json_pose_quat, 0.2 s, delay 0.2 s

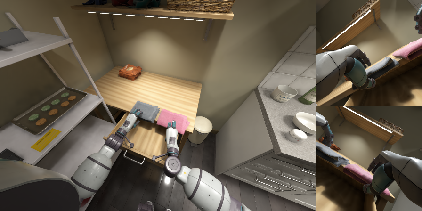R 531 9 849, 76 4 -65, 65 2 76, 54, tips 21 21 153, 30 95 155, 6 95 155. L 583 258 847, 76 -13 -63, -62 12 -77, 53, tips 22 -21 153, 30 -95 155, 6 -95 155. Base. Head 12 48. Camera 151 17 1507, 66 14 -74, 21 -98 0
{"right": {"position": [0.531, 0.009, 0.849], "rotation": [0.284, 0.629, 0.656, 0.305], "gripper": 0.054, "thumb": [0.021, 0.021, 0.153], "index": [0.030, 0.095, 0.155], "middle": [0.006, 0.095, 0.155]}, "left": {"position": [0.583, 0.258, 0.847], "rotation": [0.279, -0.578, 0.694, -0.326], "gripper": 0.053, "thumb": [0.022, -0.021, 0.153], "index": [0.030, -0.095, 0.155], "middle": [0.006, -0.095, 0.155]}, "base": [0.000, 0.000, 0.000], "head": [0.209, 0.837]}

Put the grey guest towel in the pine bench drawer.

{"right": {"position": [0.549, 0.007, 0.835], "rotation": [0.293, 0.629, 0.651, 0.308], "gripper": 0.056, "thumb": [0.021, 0.019, 0.153], "index": [0.030, 0.096, 0.155], "middle": [0.006, 0.097, 0.155]}, "left": {"position": [0.593, 0.256, 0.837], "rotation": [0.284, -0.576, 0.692, -0.329], "gripper": 0.055, "middle": [0.006, -0.096, 0.155]}}
